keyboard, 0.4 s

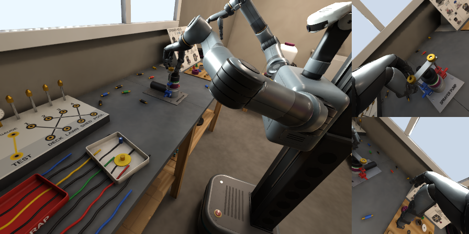R 226 149 1075, 0 100 0, -95 0 31, 96, tips 17 -13 122, 29 106 123, 6 107 125, -18 107 121. L 21 267 790, -5 100 5, 72 7 -69, 29, tips 17 -26 124, 26 -71 125, 6 -72 126, -13 -40 67. Base. Camera 442, 8 57 82, 99 -13 0

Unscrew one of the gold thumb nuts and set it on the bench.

R> s1 L> a5 w9 k1 l1 x4 thumb -1 1 0 B 0 0 0.1
